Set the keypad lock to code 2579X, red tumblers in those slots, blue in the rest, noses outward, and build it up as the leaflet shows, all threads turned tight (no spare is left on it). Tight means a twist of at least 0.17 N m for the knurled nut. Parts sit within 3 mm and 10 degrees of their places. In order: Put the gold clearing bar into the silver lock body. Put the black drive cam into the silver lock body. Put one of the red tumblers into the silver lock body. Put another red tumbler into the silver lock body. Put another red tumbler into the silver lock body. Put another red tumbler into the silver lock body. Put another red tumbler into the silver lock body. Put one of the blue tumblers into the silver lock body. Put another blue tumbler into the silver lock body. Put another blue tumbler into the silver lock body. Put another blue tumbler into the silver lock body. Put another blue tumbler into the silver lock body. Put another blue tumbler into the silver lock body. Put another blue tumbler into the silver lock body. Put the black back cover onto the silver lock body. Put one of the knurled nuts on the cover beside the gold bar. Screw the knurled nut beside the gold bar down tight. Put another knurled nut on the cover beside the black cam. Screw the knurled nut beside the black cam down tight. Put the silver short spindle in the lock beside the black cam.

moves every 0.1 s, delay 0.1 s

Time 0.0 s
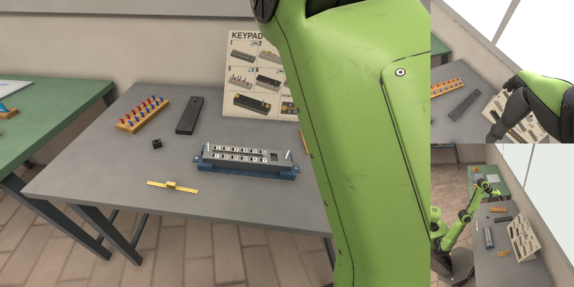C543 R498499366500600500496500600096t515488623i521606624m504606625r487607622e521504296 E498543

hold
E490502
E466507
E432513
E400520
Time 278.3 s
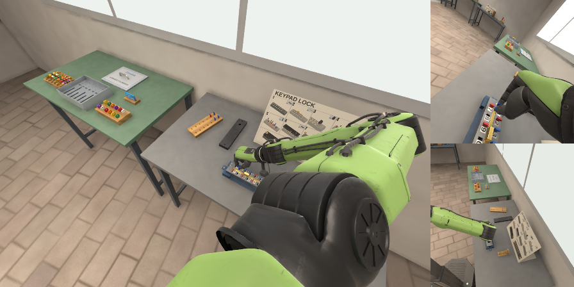C552 R528677355492600505418491557000t515540624i516554625m507544565r490542558e594578313 E454552

R499505500e500505500
R500513500e500513500
R500520499e500521499
R500522500e500522500
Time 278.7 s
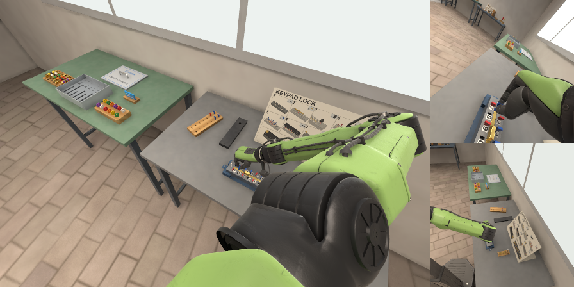C552 R529677355492600505419491557000t515540624i516554625m507544565r490542558e595577313 E454552

R499518500e500518501
R499509500e500509501
R499502500e500502500
hold
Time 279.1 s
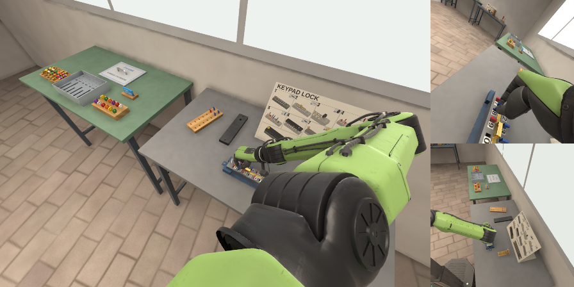C552 R528677354492600505418491557000t515540624i516554625m507544565r490542558e595578313 E454552

hold
R500501500501500501500
R499501501501499501500
R499501501501499501500
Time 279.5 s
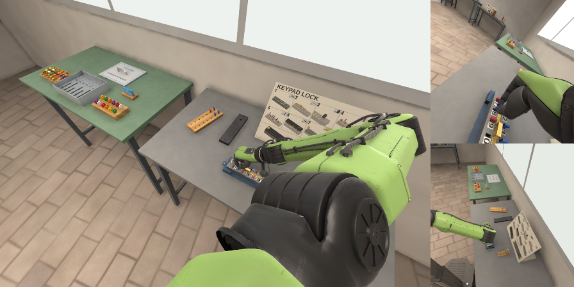C552 R528677355492599506419490557000t515540624i516554625m507544565r490542558e595578312 E454552

hold
hold
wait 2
R499499500
hold
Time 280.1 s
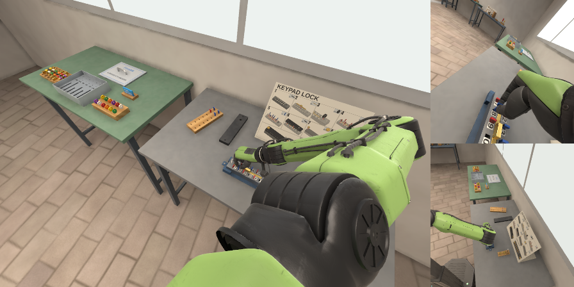C552 R528677355491599506418489556000t515540624i516554625m507544565r490542558e595579311 E454552

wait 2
R500501500
R500504500
R500505500
hold
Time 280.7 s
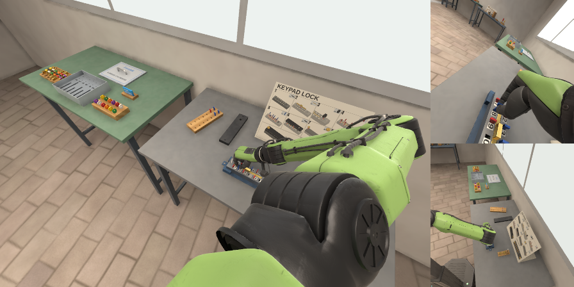C552 R528677355491599506418489556000t515540624i516554625m507544565r490542558e595579312 E454552

hold
hold
R500502499
R500507499e500508499
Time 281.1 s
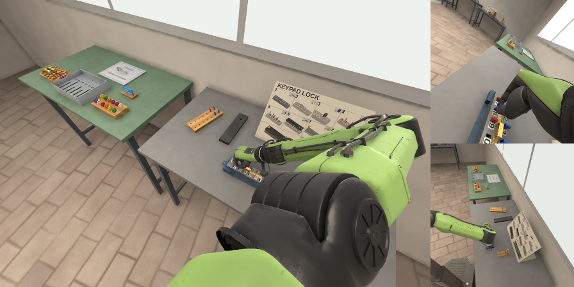C552 R528677355491599506418489556000t515540624i516554625m507544565r490542558e595579312 E454552

R500510500e500511499
R499509501e500510500
Re500505500
R500501500
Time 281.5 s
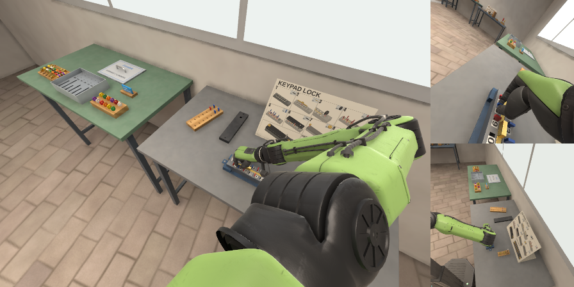C552 R528677355491599506418489556000t515540624i516555626m507544565r490542558e595579312 E454552

hold
hold
Rt501505499i501494498m500501499r500501499
Rt500502499i500497499m500501500r500501500
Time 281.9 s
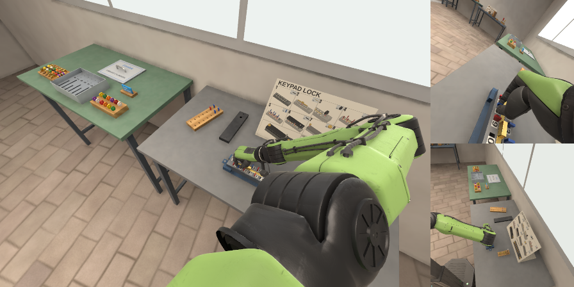C552 R528677355491599506418489556000t515540624i516555626m507544565r490542558e595579312 E454552

Rt500499500i500501500m500499500r500499500
Rt500498500i500502500m500499500r500499501
Rt500496500i500503499
Ri500502500
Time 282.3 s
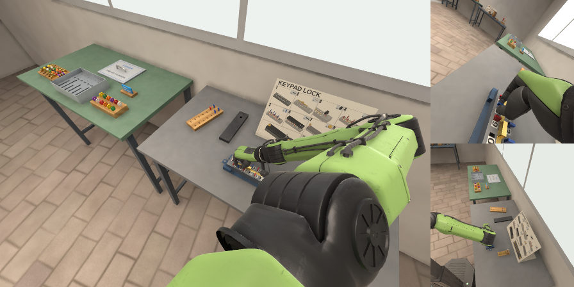C552 R528677355491599506418489556000t515540623i516557626m507543565r490541558e595579312 E454552

Rt500496501
Rt500495501
hold
Rt500494501
hold
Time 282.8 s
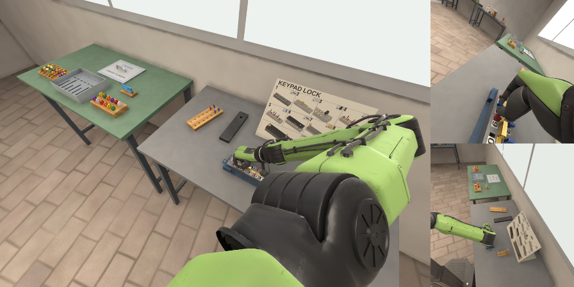C552 R528677355491599506418489556000t515538623i516559626m507543565r490542558e595579312 E454552

Rt500495502
Rt500495502
hold
R501497499t500494502e501498498
R501490499e501490498
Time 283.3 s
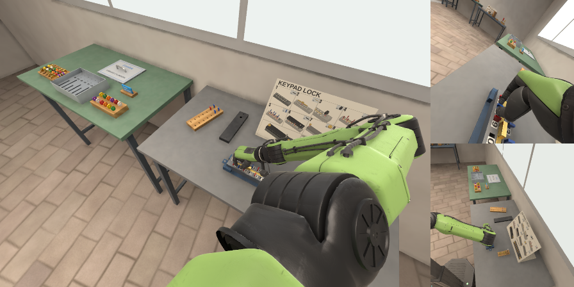C552 R528677355491599506418489556000t515537623i516559626m507543565r490542558e595579312 E454552

R501481499t500498501i500501500m500500501e500481500
R500475500t500502499m500501504r500499504e499475502
R500475499m500500504r500499505e500475501
R500480499r500499506e501481497
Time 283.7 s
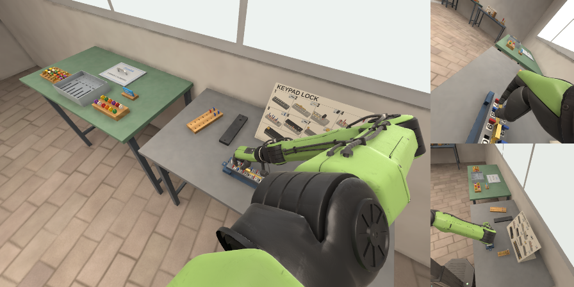C552 R528677355491599506418489556004t515532625i516559626m507544566r490541559e595579312 E454552

R500489499m500498504e501490497
R500496500e500497499
Rm499499503r500500501
Rm499501502
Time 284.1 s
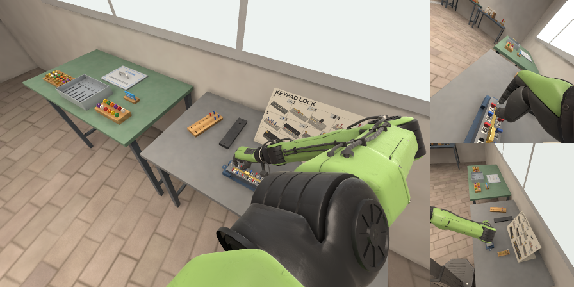C552 R528677355491599506418489556002t515534624i516560626m507542571r490540565e595579312 E454552

hold
Rm500501501
Rm500501501
hold
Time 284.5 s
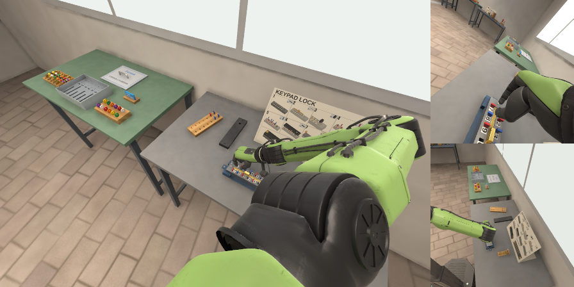C552 R528677355491599506418489556002t515534624i516560626m506543573r490540566e595579312 E454552

hold
hold
R500500500
hold
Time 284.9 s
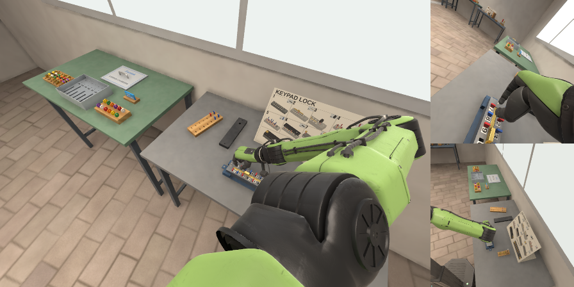C552 R528677355491599506418489556003t515534624i516560626m506543574r490540566e595579312 E454552

hold
hold
R497497510502503500500t500499500i499501499
R494494521505507501500
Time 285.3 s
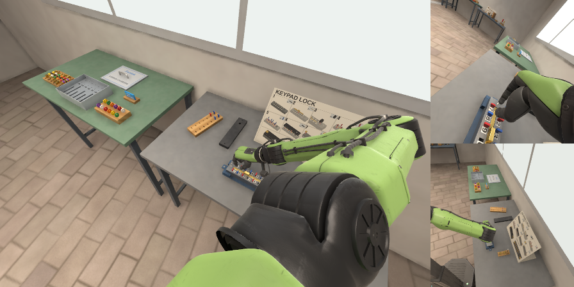C552 R528677355491599506418489556003t515534624i516560626m506543574r490540566e595579312 E454552

R490489533507511503500
R489486541508514503500
R491484544509516504500i500501501
R493484544508517504500
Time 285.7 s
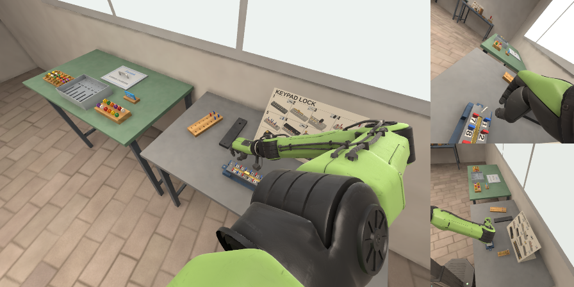C552 R524673368490598516427481566004t515533624i516560625m506544574r490540566e593584311 E454552

R495485542507517504500
R497486541506517504500
R499486538505517504500
R501487536504518503500
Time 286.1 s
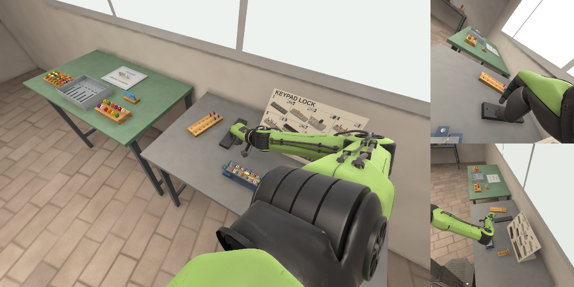C552 R522667386489595529447470579004t515533624i516561626m506544574r490540566e589593310 E454552

R503488534504518504500
R505490532503518504500
R508492529502518504500
R509494526501518504500
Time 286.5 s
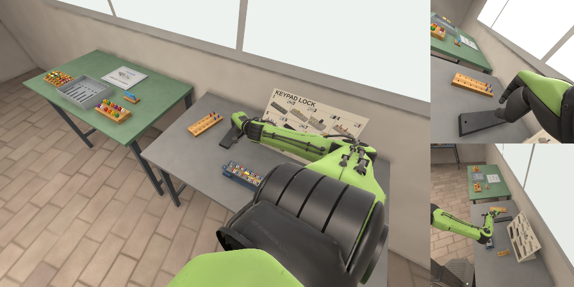C552 R524662400492593535471464589004t515533624i516561626m506544574r490540566e584600312 E454552

R511496524500518503500
R513498522499518503500
R514501519498518503500
R515503515498518503500
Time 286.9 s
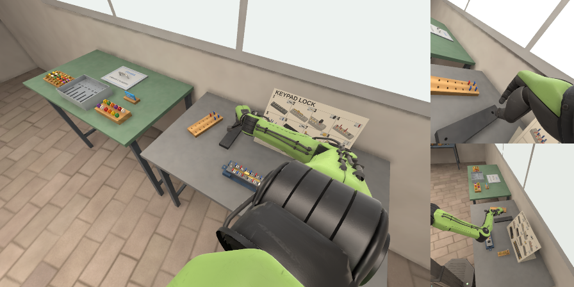C552 R529661410497593536497464593004t515533624i516561626m506544574r490540566e576606314 E454552

R517506511497518503500
R518507509496518502500
R519511505495518501500
R519513502495518501500
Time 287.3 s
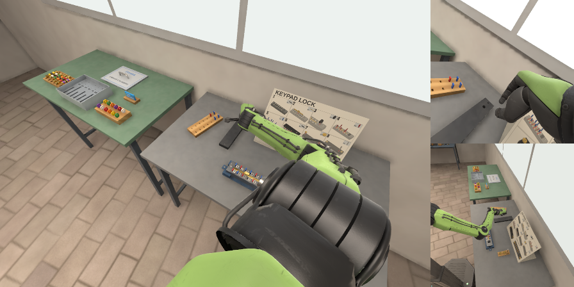C552 R536664415502595531523469592004t515533624i516561626m506544574r490540566e569610316 E454552

R520515498494518501500
R520516495494517500500
R521519492493517499500
R521520489492517499500
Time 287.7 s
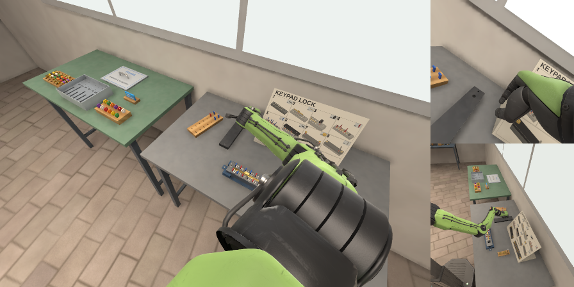C552 R544670415507597521547478586004t515533624i516561626m506544574r490540566e563612318 E454552

R521521486492517499500
R522521483492516498500
R523521479491516497500
R522521477491515497500
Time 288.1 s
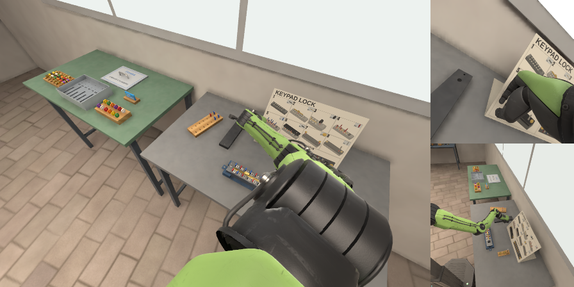C552 R554680409511599507566487574004t515533624i516561626m506544574r490540566e557614319 E454552

R518517480493513497500
R514511485495509497500
R507506491497505498500
hold
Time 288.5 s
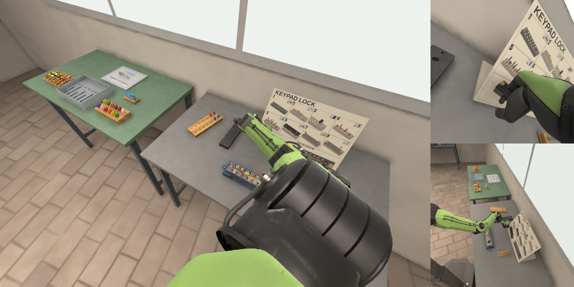C552 R561686401515599495578492563004t515533624i516561626m506544574r490540566e554615320 E454552

hold
hold
B503500501
B511500501
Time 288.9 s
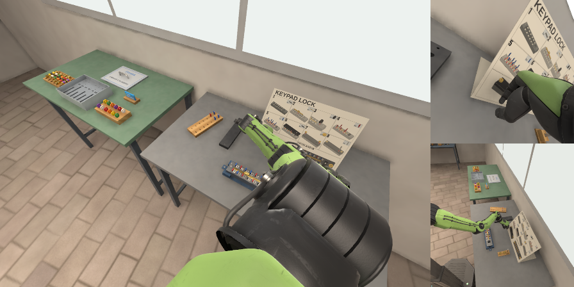C552 R562687399515599493579492561004t515533624i516561626m506544574r490540566e554615320 E454552

B523500502
R498501502 B535500504
B546500506
B555500506
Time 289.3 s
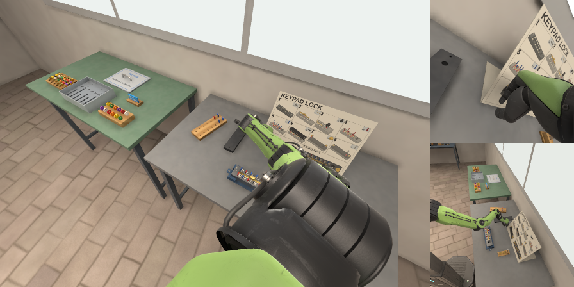C552 R562687400515599493579492561004t515533624i516561626m506544574r490540566e555615319 E454552

B561500506
B565501507
B567501507
B567501505
